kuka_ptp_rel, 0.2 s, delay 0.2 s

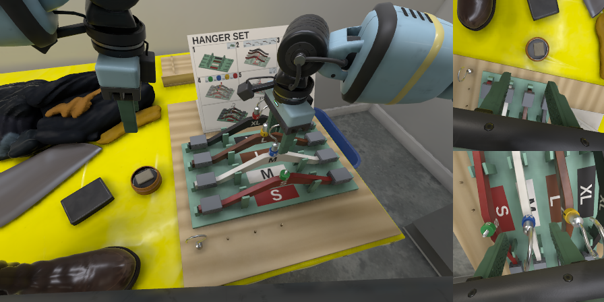R joints 122 32 -92 101 -86 90 -35, 504 -132 181, -1 -1 -100, 97 23 -1, 57. L joints 140 30 -98 100 107 -103 -10, 479 160 285, -4 22 -98, 98 20 0, 48. Torso joints 388. Base. Head -2 52. Camera 196 -3 534, 61 -2 -79, -4 -100 0

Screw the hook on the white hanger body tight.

R: PTP_REL {A1 -0.28, A2 0.02, A3 0.39, A4 -0.04, A5 -0.12, A6 0.39, A7 -24.37}
